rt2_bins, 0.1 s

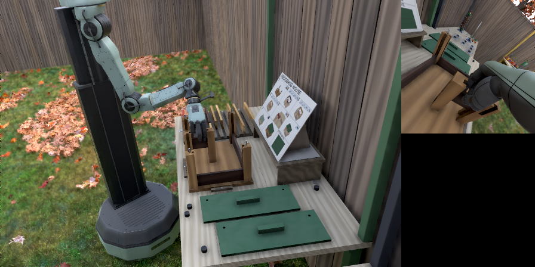R 523 240 148, 10 -6 -99, 83 -54 12, 6, tips 19 43 148, 31 67 150, 8 69 149, -13 52 68. Base. Camera 1602 -486 897, -72 48 -49, 60 80 -9

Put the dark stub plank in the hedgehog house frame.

0 128 128 112 128 128 128 255 128 128 128 128 128 128 128 128 128 128 128 128 128 128 128
